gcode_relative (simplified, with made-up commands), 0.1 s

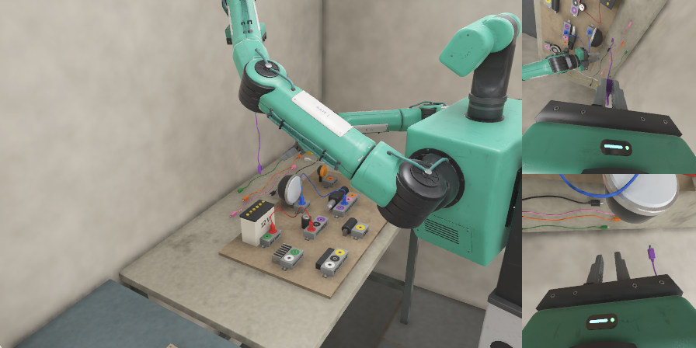R 757 -65 1037, 66 40 -64, -52 86 0, 22. L 734 94 1412, 13 -22 -97, 86 51 0, 11. Base. Camera -321 982 1740, 68 -58 -46, -67 -74 -6

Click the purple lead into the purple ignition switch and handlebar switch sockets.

T2 G91 G1 X0.0 Y0.0 Z0.0 A0.0 B0.0 C0.0 S0.0
